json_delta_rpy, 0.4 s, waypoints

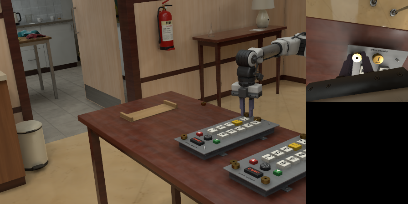R 559 -251 52, 0 0 -100, -57 82 0, 24. Base. Camera 1336 1007 585, -28 -91 -30, -95 32 -8

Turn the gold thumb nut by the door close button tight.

{"arm": {"position": {"x": 0.9, "y": -0.4, "z": 0.0}, "rotation": {"roll": 0.0, "pitch": 0.1, "yaw": -54.7}, "grip": 0.16}, "base": {"forward": 0.1, "left": 0.1, "turn_left": 0.0}}
